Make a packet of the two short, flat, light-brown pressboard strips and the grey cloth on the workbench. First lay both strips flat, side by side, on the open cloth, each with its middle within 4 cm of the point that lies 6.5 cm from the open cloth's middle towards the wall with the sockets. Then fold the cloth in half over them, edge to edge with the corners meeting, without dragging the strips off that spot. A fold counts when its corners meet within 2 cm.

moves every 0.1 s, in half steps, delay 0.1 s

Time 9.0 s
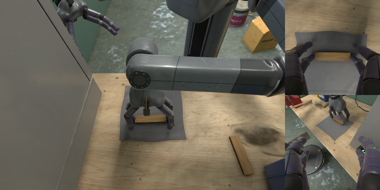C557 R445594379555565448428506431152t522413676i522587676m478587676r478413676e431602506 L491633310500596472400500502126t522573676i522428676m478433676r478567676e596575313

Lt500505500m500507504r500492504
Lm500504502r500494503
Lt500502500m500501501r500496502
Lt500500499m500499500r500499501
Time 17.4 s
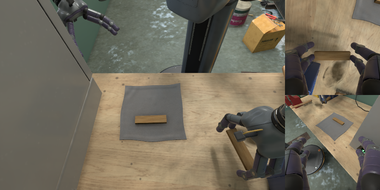C557 R445594379555565448428506431152t522413676i522587676m478587676r478413676e431602506 L553621282483598497479500598108t522564676i522436676m478433676r478567676e651552345

L441490519500464500500r500479500
L441492517500464500500m500521500
L441492519500464500500m500522500r500478501
L441494519500466500500
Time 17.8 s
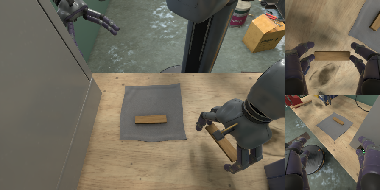C557 R445594379555565448428506431152t522413676i522587676m478587676r478413676e431602506 L541620285484598492454500589108t522564676i522436676m478433675r478566675e646554338

L441496519498466500500m500523500r500477500
L441498517498464500500m500524500
L441502517500464500500r500476500
L441504519500466500500m500525500r500475500
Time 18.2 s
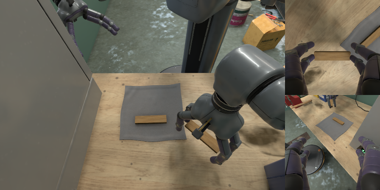C557 R445594379555565448428506431152t522413676i522587676m478587676r478413676e431602506 L528619289487598488432500573108t522564676i522436676m478433675r478567675e637559330

L441506519500466500500
L441506519500464500500m500526500r500474500
L441506519500464500500
L441504517500466502500m500527500r500473500e439516470
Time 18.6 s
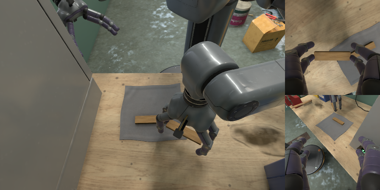C557 R445594379555565448428506431152t522413676i522587676m478587676r478413676e431602506 L515620293491599486415500552108t522564676i522436676m478433675r478567675e625564322

L441504517498466502500m500528500
L441504519498464500500r500472500
L441508519500464500500m500529500r500471500
L441512517500466500500
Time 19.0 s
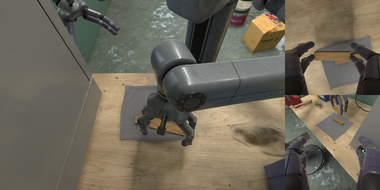C557 R445594379555565448428506431152t522413676i522587676m478587676r478413676e431602506 L503621297495598483404500527108t522564676i522436676m478433675r478567675e611568316

L452530514500472500500m500530500r500470500
L464546512500480500500
L481544508500488500500m500531500r500469500
L494532503m500532499
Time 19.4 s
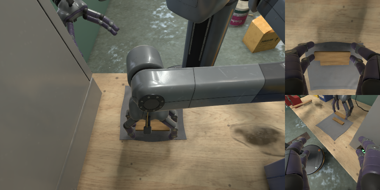C557 R445594379555565448428506431152t522413676i522587676m478587676r478413676e431602506 L492628300499599483400501506108t522564676i522436676m478433675r478567675e598573313

L500522500r500468499
L502518500m500533499
Lr500467499
Lm500534499r500466499
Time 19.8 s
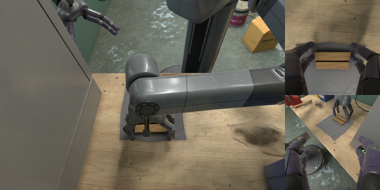C557 R445594379555565448428506431152t522413676i522587676m478587676r478413676e431602506 L491633300500599483400500504108t522564676i522436676m478434675r478567675e597575313

hold
Lm500535499r500465499
Lt500505500i500494500m500530501r500470501
Lt500512500i500488500m500523503r500478503
Lm500521504r500479504
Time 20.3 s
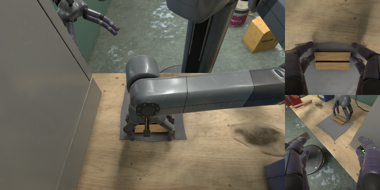C557 R445594379555565448428506431152t522413676i522587676m478587676r478413676e431602506 L491634300500599483400500504115t522567676i522433676m478433676r478567676e598575313

L500500500m500519504r500481504
Lm500518503r500482503
Lm500516502r500484502
Lm500514501r500486501
Lm500513501r500488501
